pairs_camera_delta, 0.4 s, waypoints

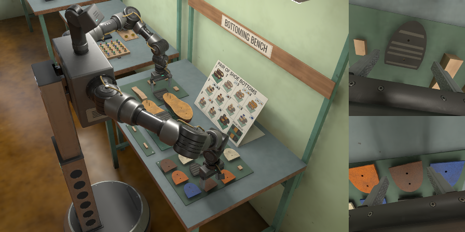R 168 309 1582, 0 75 66, -81 38 -44, 79. L -83 -178 2111, 0 75 66, -89 29 -34, 108. Base. Camera 1315, 0 -75 -66

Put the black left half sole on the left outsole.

R: position x=+0 y=+1 z=+0 | L: position x=-2 y=+8 z=+23 rotation rx=+0.2 ry=+0.1 rz=-0.1 | base forward=+0 left=+0 turn_left=+0.0
